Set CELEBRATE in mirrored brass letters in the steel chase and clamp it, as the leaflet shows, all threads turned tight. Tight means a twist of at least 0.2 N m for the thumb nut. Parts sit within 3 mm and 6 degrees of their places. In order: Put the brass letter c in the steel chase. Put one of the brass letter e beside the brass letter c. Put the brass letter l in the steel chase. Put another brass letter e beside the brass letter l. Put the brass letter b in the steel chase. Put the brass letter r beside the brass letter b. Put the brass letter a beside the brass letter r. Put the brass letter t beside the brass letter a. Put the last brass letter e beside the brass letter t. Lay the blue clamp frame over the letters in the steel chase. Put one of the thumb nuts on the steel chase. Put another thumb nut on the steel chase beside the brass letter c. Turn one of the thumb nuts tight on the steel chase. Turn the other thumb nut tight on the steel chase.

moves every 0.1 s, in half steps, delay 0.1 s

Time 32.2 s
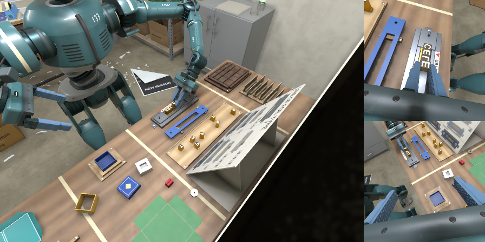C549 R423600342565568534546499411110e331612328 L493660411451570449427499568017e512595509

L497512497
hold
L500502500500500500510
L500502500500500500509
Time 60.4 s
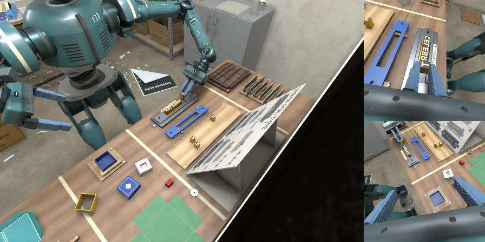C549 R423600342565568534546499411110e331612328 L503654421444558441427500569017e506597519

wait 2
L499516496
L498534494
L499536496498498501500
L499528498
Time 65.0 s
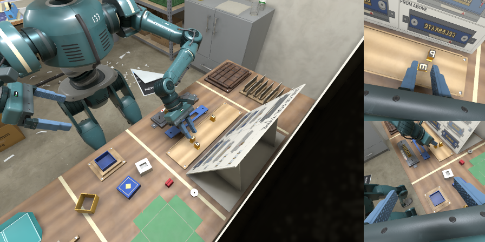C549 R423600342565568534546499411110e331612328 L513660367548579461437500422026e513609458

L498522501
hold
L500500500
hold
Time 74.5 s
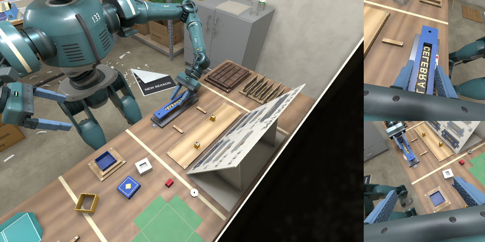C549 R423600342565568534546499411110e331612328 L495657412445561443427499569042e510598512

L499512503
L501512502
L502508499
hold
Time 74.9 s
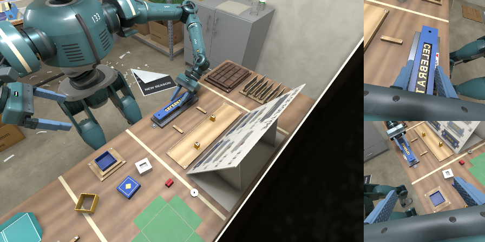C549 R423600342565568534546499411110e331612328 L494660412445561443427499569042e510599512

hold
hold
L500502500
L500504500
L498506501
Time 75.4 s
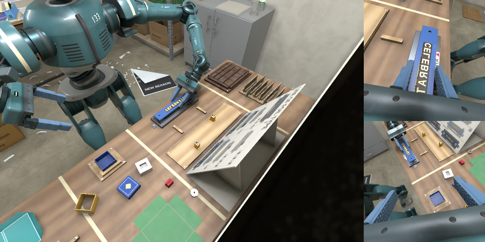C549 R423600342565568534546499411110e331612328 L495661412445561443427499569042e510599512

L497504499
L500502500
L502500499
L503500501
L501500502
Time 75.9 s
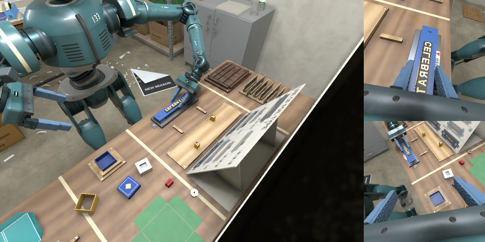C549 R423600342565568534546499411110e331612328 L494661412445561443427499569042e510599511

hold
L498500501
hold
L499502498
hold
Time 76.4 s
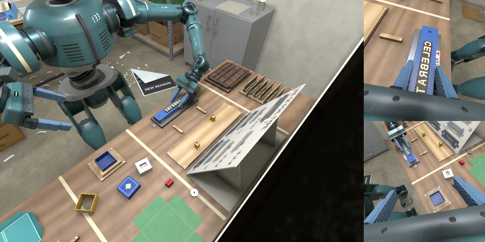C549 R423600342565568534546499411110e331612328 L494662412445561443427499569042e510599511

L502502499
L503502501
L501504502
L498506501
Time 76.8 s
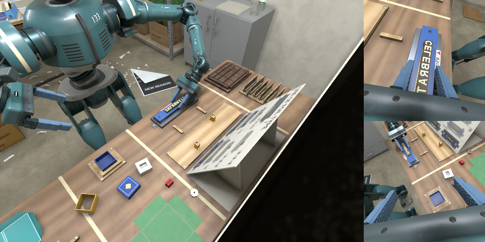C549 R423600342565568534546499411110e331612328 L495662412445561443427499569042e510600511

L500506500
L500502500
hold
hold
L500502500500500500513
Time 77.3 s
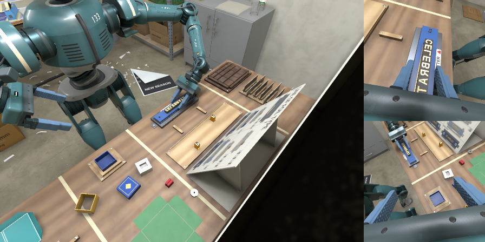C549 R423600342565568534546499411110e331612328 L495663412445561443427499569042e510600511

hold
hold
hold
R509506496500502500495 L498486501
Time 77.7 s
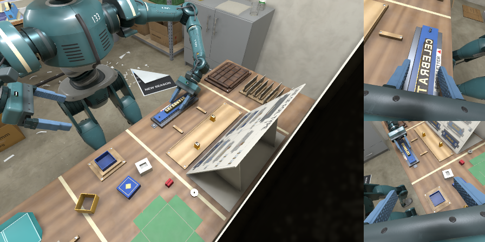C549 R423600342565568534546499411110e331612328 L495664412445561443427499569055e510600511

R528518489500506500500 L498462501
R554534479500510500488 L519446499502492499496
R577550471501516497500 L549444500504478499500
R590558467501520497488 L581450503503462497491
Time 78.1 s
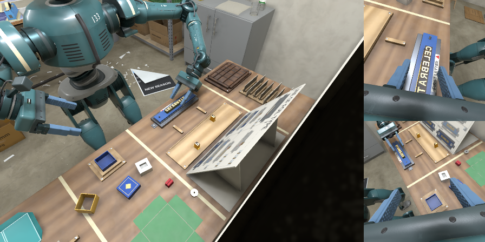C549 R432605339567567530541500409095e335614327 L497655412448562441424498565051e509597513

R594560466499520498500 L607458506505450496500
R596560465499520498488 L623466508507442495495
R597562463499520498500 L630472508509440496500
R599564462499522498488 L630476510507440497497
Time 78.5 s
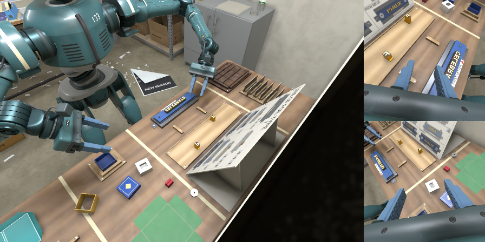C549 R452619331572566520528500404074e348622326 L521646413476566429405499531040e506593519

R595562463499522498500 L628486511508440499500
R595562463499522498488e574532519 L629494512509440501500e511488485
R595562463501522497500 L627504513509440501500
R597564463501520497488 L631512516509438501500
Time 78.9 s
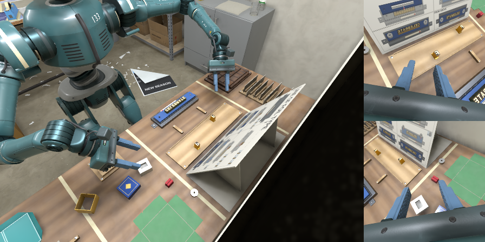C549 R473632323575566509512500401053e364629329 L550644416509571430401499486037e507590518

R594562462499520498500 L626520516510440503500
R592560467499518498493 L616524507510446503500
R588556473499516498500 L599532494507458502500
R580552480499512498500 L581540482504470500500
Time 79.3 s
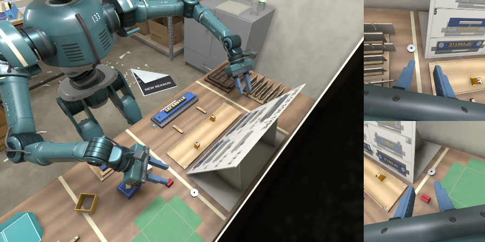C549 R494646316576565500499500400038e380632334 L576648418534576444415499447037e512591508

R572550485 L563548469503482501500
R561542492499504498500 L544546464503492501500
R551534493 L531542464
R533522496 L519530476
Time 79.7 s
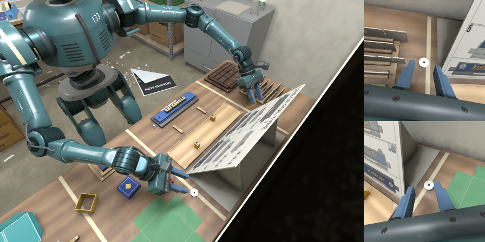C549 R509656313577564496495500400038e395631339 L589657411540577450422500438037e517595493

R515510499 L508514488499500498500
hold
L497500499
hold
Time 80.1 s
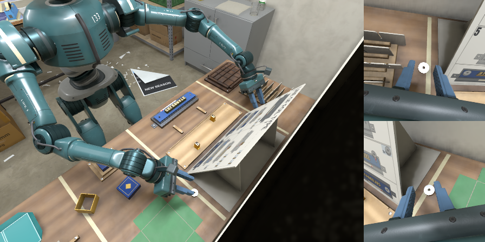C549 R512658313577564496495500400038e399629341 L591660409540576450422500437037e517598487

hold
L504512494
L508522486
L509532484
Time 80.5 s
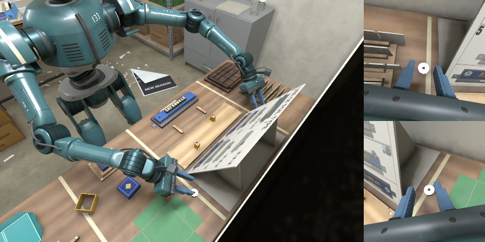C549 R512658313577564496494500400038e399630341 L592662408540577450422500438037e517598486

L508534488
L503532492
L501526497
L500514500
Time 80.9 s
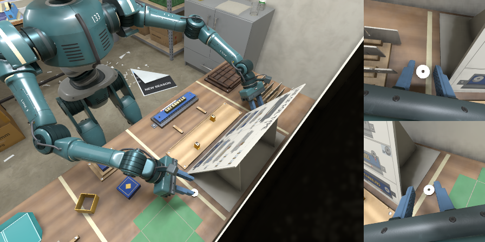C549 R512658313577564496494500400038e399630341 L593668406540577450422500438037e517603480

hold
L500500500
L500500500501498502500
L500500500
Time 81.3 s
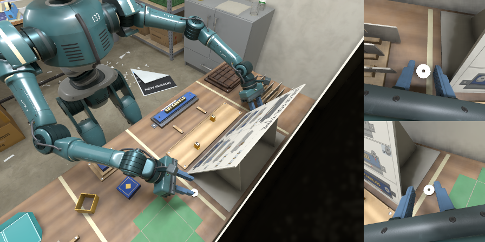C549 R512658313577564496494500400038e399630341 L593669406540577450422500437037e517604480

L500500500500500500500
hold
L500500500500500500463
hold
hold
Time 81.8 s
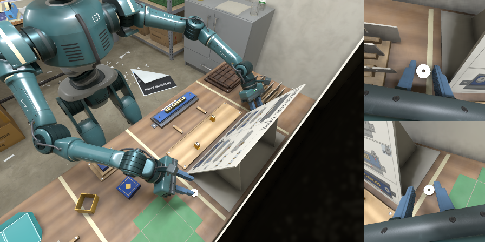C549 R512658313577564496494500400038e399630341 L593669405540577450422500437028e517603479

hold
L501496502
L496480506
L491462514
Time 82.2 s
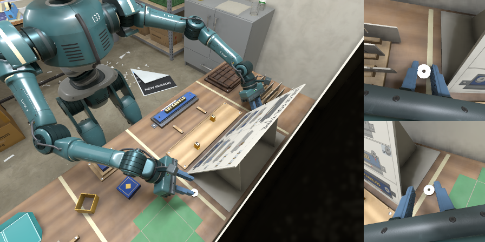C549 R512658313577564496494500400038e399630341 L593669406540577450422500437024e517603480

L477450528
L463448542e497454576
L447450552500504500500
L434458556500512500500
